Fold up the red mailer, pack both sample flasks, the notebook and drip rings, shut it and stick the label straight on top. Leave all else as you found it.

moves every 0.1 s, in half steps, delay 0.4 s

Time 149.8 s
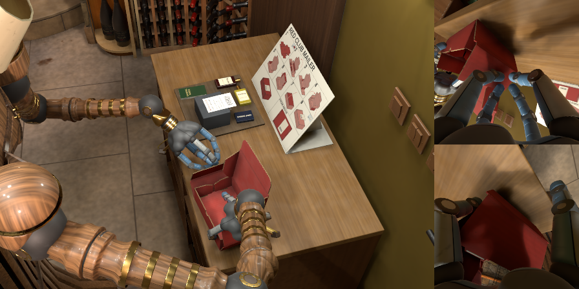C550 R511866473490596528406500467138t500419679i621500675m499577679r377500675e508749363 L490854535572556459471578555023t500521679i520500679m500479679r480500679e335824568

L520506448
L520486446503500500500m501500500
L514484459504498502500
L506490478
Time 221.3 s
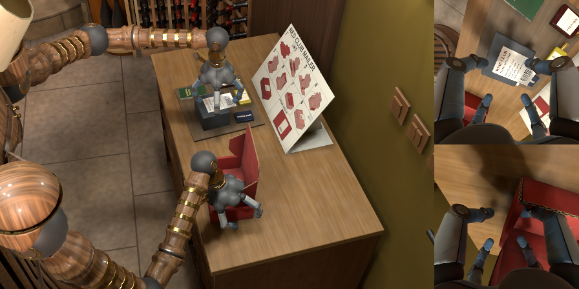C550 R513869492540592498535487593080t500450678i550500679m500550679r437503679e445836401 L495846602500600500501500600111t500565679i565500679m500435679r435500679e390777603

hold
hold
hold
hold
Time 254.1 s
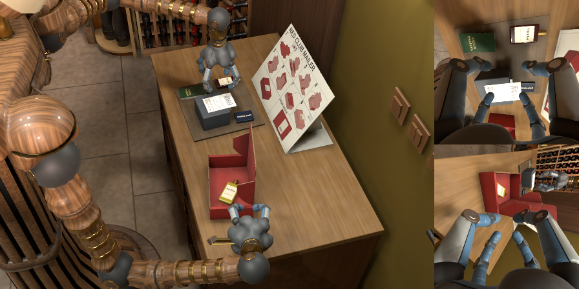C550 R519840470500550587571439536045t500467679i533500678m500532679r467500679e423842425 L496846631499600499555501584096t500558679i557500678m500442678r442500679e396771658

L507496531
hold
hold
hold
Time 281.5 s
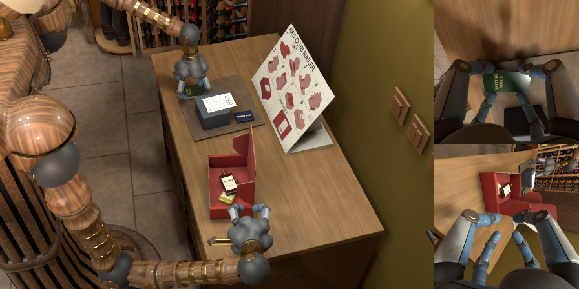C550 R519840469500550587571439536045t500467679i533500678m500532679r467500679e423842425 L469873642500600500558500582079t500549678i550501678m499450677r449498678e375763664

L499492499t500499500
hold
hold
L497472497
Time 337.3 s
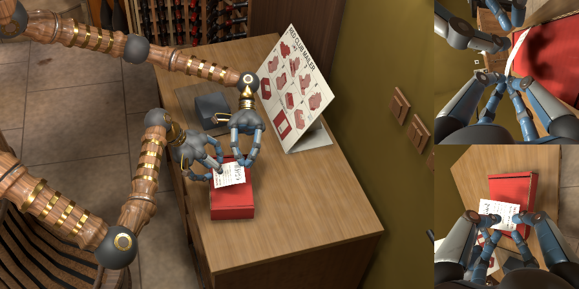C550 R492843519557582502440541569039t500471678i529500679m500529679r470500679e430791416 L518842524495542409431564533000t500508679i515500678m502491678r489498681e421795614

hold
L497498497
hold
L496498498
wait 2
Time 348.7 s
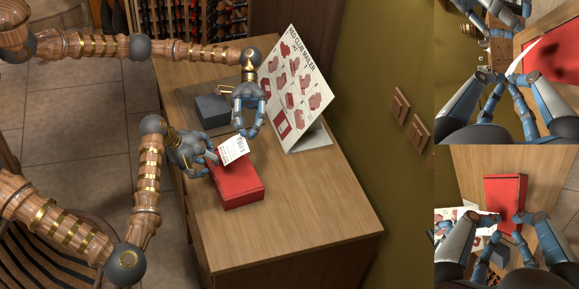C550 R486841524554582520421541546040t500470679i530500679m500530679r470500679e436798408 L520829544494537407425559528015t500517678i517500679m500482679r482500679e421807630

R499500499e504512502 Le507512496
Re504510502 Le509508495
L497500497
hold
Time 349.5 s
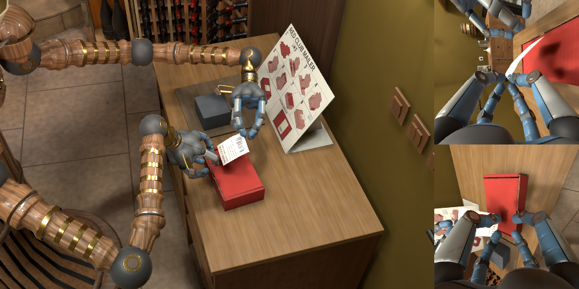C550 R487841524554582520421541546040t500470679i530500679m500530679r470500679e439804408 L520829544494537407425559528016t500518679i517500679m500482679r482500679e422814632

L489524497490502495500
L483540494485502495500
L482546492482502495500
L483544494483502494500t500500499
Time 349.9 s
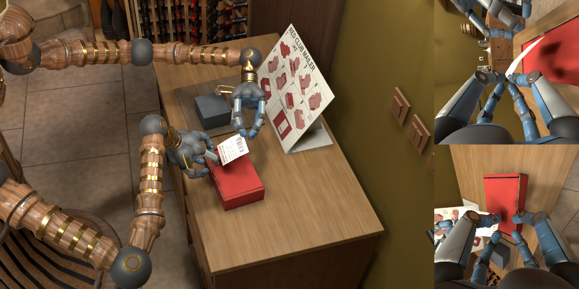C550 R487841524554582520421541546040t500470679i530500679m500530679r470500679e439804408 L520829544494536407425560528016t500518679i517500679m500482679r482500679e422814632

L487538495487502495500
L492532497492502497500
L496524498e506506489
L501520501e512498492
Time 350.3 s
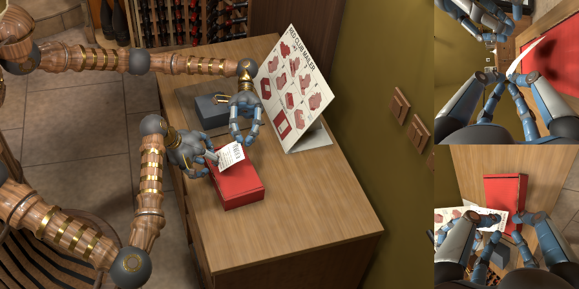C550 R487841524554582520421541546040t500470679i530500679m500530679r470500679e438804408 L517838543494526404428565522016t500518680i517500679m500482679r482500679e418823629

L507516504e513494488
L507516502e515492484
L507518502e515492484
L507518502
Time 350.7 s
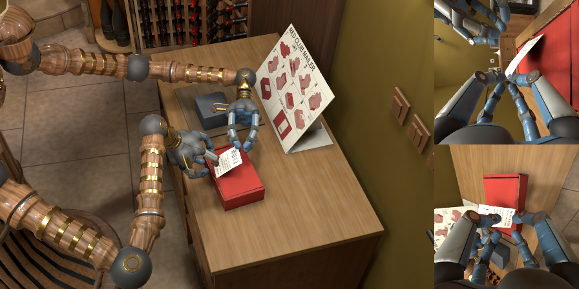C550 R487842524554582520421541546040t500470679i530500679m500530679r470500679e439804408 L516844543493521402429568519016t500518679i517500679m500482679r482500679e417829626

L506518503
L504514502
L500506500
hold
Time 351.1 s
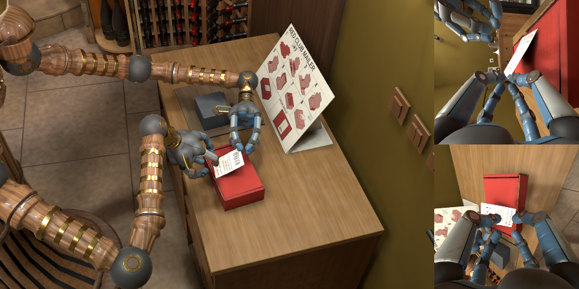C550 R486841524554582520421541546040t500470679i530500679m500530679r470500679e439804408 L518849544493520402429568519016t500518679i517500679m500482679r482500679e419828624

hold
hold
L497500500500494500500
L497498500500490500500
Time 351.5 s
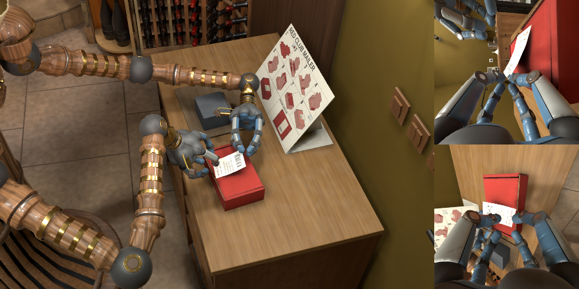C550 R487841524554582520421541546040t500470679i530500679m500530679r470500679e439804408 L519851544493521402429568519016t500518679i517500679m500482679r482500679e420828622

L494498500500488500500
L494496503500486500500
L496498501500488500500t500499501
L496498501500488500500
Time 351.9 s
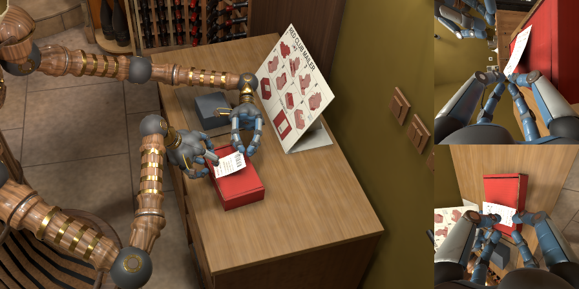C550 R487841524554582520421541546040t500470679i530500679m500530679r470500679e439804408 L520852544496521402429568517016t500518679i517500679m500482679r482500679e419829623

L496498501500488500500
L496496501499488499500
L497496500499492499500
Lt500501499
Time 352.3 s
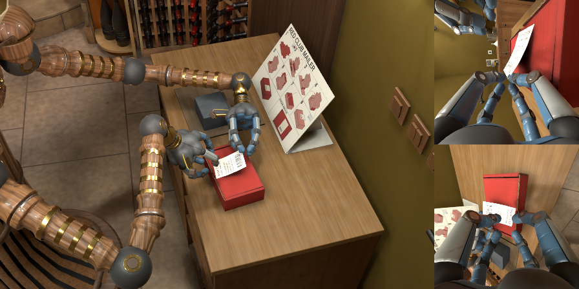C550 R486841524554582520421541546040t500470679i530500679m500530679r470500679e439804408 L519851545505521402427568511016t500518679i517500679m500482679r482500679e412834627

hold
hold
hold
L494498503500494500500e491502508
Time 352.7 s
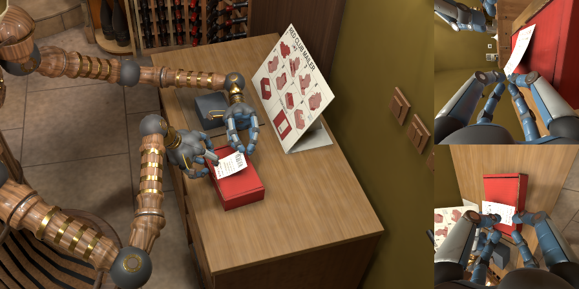C550 R486841524554582520421541546040t500470679i530500679m500530679r470500679e439804408 L519851545512520403427568505015t500517680i517500679m500482679r482500679e407838629

L493498507500488500500
L493498507500484500500
L493498507500484500500
L493498507500486500500
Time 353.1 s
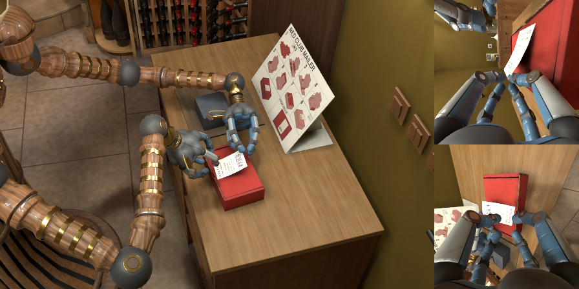C550 R487841524554582520421541546040t500470679i530500679m500530679r470500679e439804408 L519851545513520403427568505016t500518679i517500679m500482679r482500679e407838629

L493498507500486500500
L491500505500484500500
L493498504500486500500
L494496503500492500500
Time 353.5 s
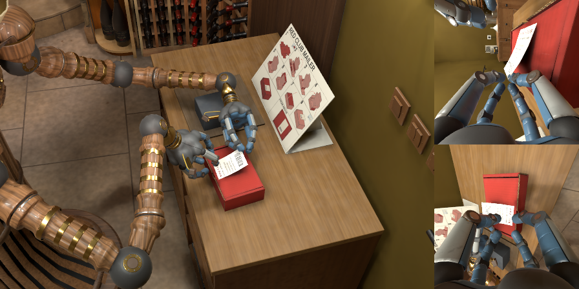C550 R486841524554582520421541546040t500470679i530500679m500530679r470500679e439804408 L519851547524520405427568496016t500518679i517500679m500482679r482500679e400843632

hold
hold
hold
R514508512502500496500 L497498497
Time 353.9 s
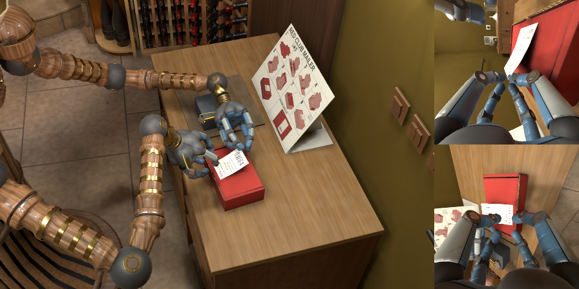C550 R486841524554582520421541546040t500470679i530500679m500530679r470500679e439804408 L518851548534521408427568488016t500518679i517500679m500482679r482500679e392847634

R529516522503500492500 L499498496
R533520527503500492500 L499500496500502500500
R533518527505500490500 L499498496
R532518522 L499498496500502500500
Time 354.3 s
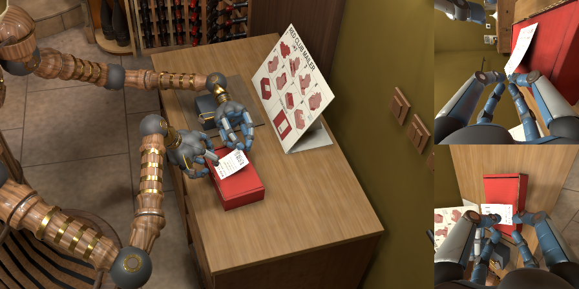C550 R487842524554581520422541546040t500470679i530500679m500530679r470500679e439804408 L518851548534521408427568488016t500518679i517500679m500482679r482500679e392848634

R528520515502500496500 L497496494t500499501
R524520511
R522520506
R520520506
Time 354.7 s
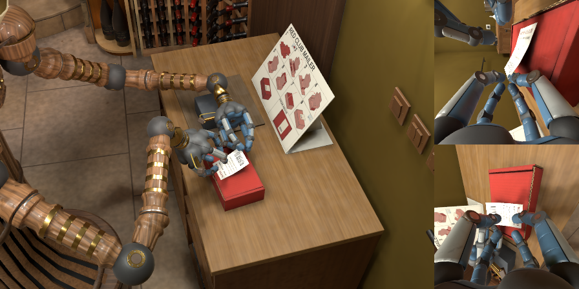C550 R495846530559578522424545547040t500470679i530500679m500530679r470500679e440807413 L518851548533520408427568489016t500518679i517500679m500482679r482500679e392847634

R515518505 Lt500500499
R507514502
R501514499 L499498499t500501499
R499514499
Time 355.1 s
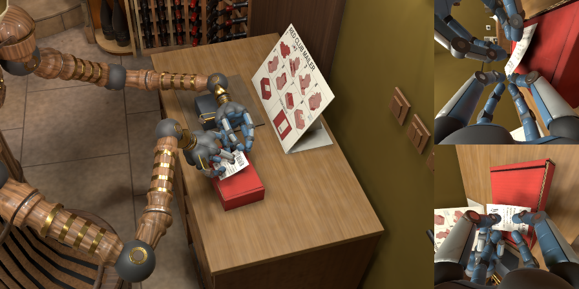C550 R501851533560577522424545547040t500470679i530500679m500530679r470500679e440809416 L518851547533521408427568489015t500517680i517500679m500482679r482500679e393847633

R499514499
R499510499
R497508497
R496510498
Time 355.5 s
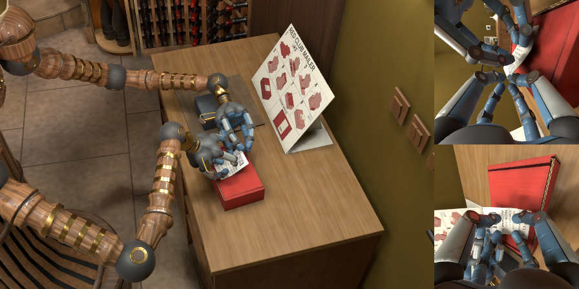C550 R503855533560577522425545547040t500470679i530500679m500530679r470500679e440811417 L518851547533520408427568489016t500517679i517500679m500482679r482500679e393847633

R496512498i503502501m502503501
hold
Ri505505502m504506502 Lt500499500
Ri506506502
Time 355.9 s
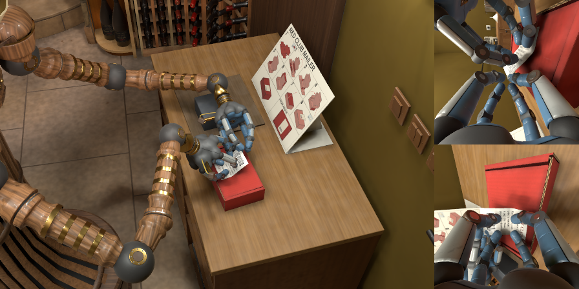C550 R503857533560577522425545547037t500470679i527498678m498527678r470500679e439812416 L518851547533520408427568489016t500518679i517500679m500482679r482500679e393847633

Ri507506503m505508503
R499508499i507507503m506508503 Lt500499500
Ri508507503m506509503 L503498500
Ri508507503m507509503 L507498502
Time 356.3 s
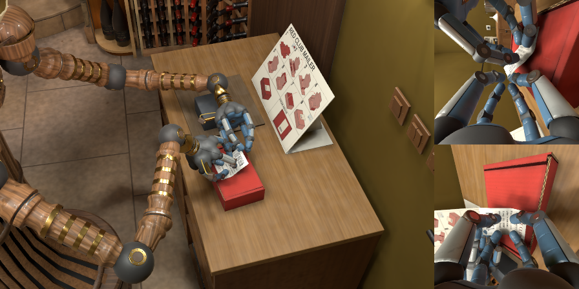C550 R502857533560577522425545548036t500470679i526497677m497526677r470500679e439812416 L518851547533520408427568489016t500518679i517500679m500482679r482500679e393847633

Ri509508504m507509504 L508498503e514488500
Rm508510504 L508498503e514488500
Ri510508504m508510504 L508498503t500495498e514492498
Ri510508504m508510504 L508498503t500493497e513494496
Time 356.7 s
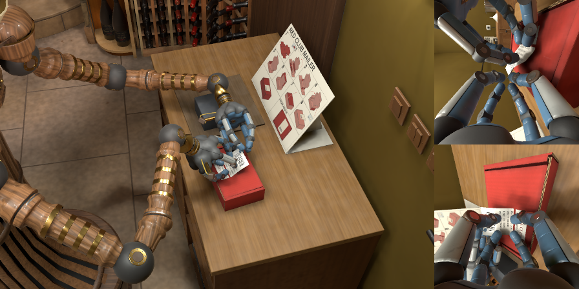C550 R503857533560577522425545548037t500470679i527498677m498527677r470500679e439812416 L519851547533520408427568489017t500519680i517500679m500482679r482500679e393847633

Ri511508504 L511496503
Rm508511504 L513496505t500491495
Rm508511504 L513496505t500489495
R499498499500500500500i512508504m509511504 L496496498500500500500t500487494
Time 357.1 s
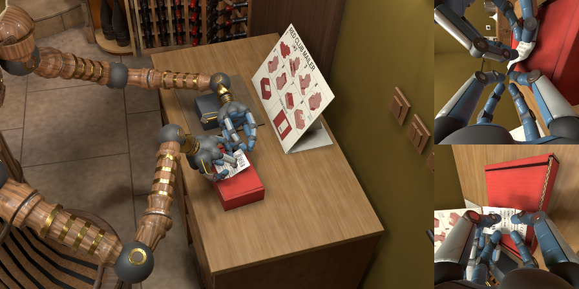C550 R503857533560577522425546548038t500470679i527499678m498528678r470500679e439812416 L520851548532521408427568490021t500523682i517500679m500482679r482500679e395845633

Rm509512505 Lt500486493
Lt500487493
Lt500491495
Ri508503503m504508503 Lt500503502
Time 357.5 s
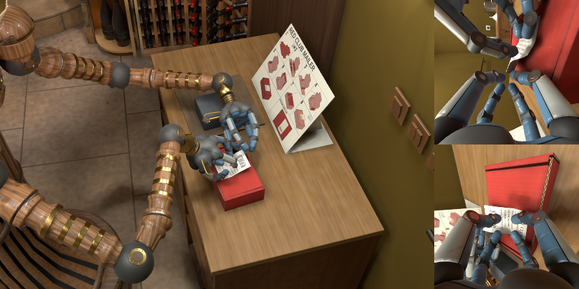C550 R503856533560577522425546548039t500470679i528500678m499529678r470500679e439812416 L522852548532521407427567490022t500524682i517500679m500482679r482500679e397844633

Lt500507504
Ri507502502m503508502 L497498500
Rm502507502 L504496510500498497500
Ri506501502 L513492523t500502501i501500500
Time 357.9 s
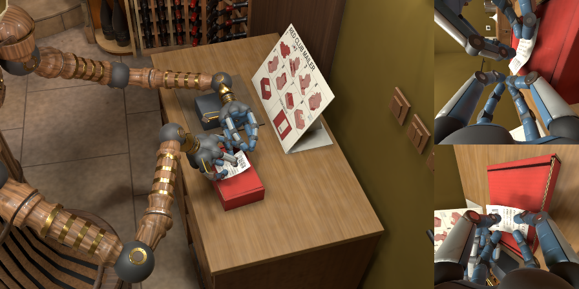C550 R503855534561576522425546548041t500470679i532503680m503531680r470500679e439812416 L521851548532521408427567490008t500510675i517500679m500482679r482500679e396845633

Ri506501502m501507502 L514488536500498500500t500507500i507500500m500494500r494500499
Ri506500502 L508482544503498503500t500508500i507500500m500493500r493500500
R497508497m500507502 L494470558507496504500t500506500e496472537
R499510499i506499502m500506502 L479456574511494509500t500501500i501500500m500498500r498500500e483464555
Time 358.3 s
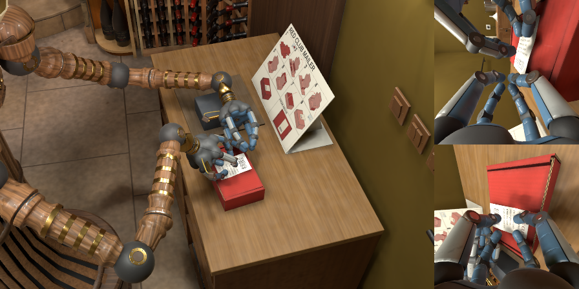C550 R503856533561576522425546548041t500470679i531503679m503531679r470500679e439812416 L522851550533520408428568489015t500517679i517500679m500482679r482500679e396845633

R504500502 L463446578514494512500t500504500i505500500m500495500r495500500e475460561
R515486505i506499503 L455440569515496513500t500510500i510500500m500490500r490500500e474456563
R529486508m500505502 L450436561516496515500t500515500i516500500m500485500r484500500e475448564
R536494513i498499500m499499500 L444430555519496515500t500517500i518500500m500482500r482500500e475440564
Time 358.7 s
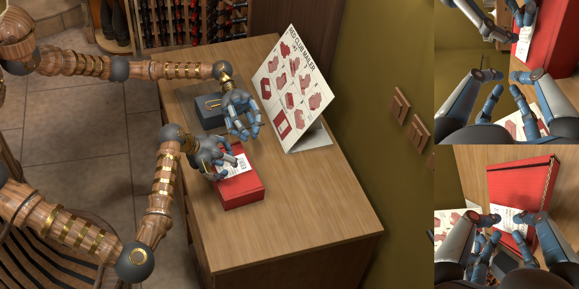C550 R503856533560577522425546548040t500470679i530502679m501530679r470500679e439812416 L523846562535524409426566489029t500525679i524500679m500476679r476500679e396841638

R528506509i495499498m498495498 L442428552519496515500t500517500i519500500m500481500r481500500e475432561
R514516503i494499498m498494498 L442430549519496515500t500518500i519500500m500481500r481500500e478430556
R503518500i496500498 L458450534512498510500t500518500i519500500m500481500r481500500e489448538
R500514497m501499500 L483480511t500518500i519500500m500481500r481500500e501478513
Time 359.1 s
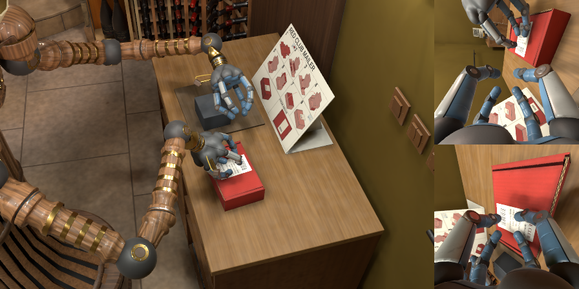C550 R508855535560577522425545548046t500470679i536501681m502536681r470500679e440810418 L513833578536538415420559493051t500536679i535500679m500465679r465500679e388832653

R500514497 L499498499501502501500t500514500i515500500m500485500r485500500e511494498
R500516497i502504501m503502501 Lt500508500
R499510499i504504502m504504502
R500500500500500500500i506505503m506506503
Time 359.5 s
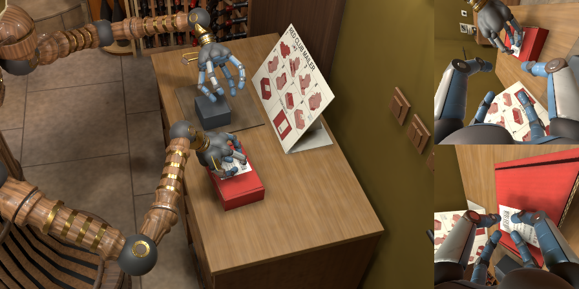C550 R511857536560577522425546548038t500470679i528497678m498528678r470500679e441810421 L503822588535551421415553496097t500559679i557500679m500443679r443500679e382819665

R508484503i507506503m506507503
R515468505i506506503m506507503
R527468508i503502501m502503501
R534478510i499498500m498499500
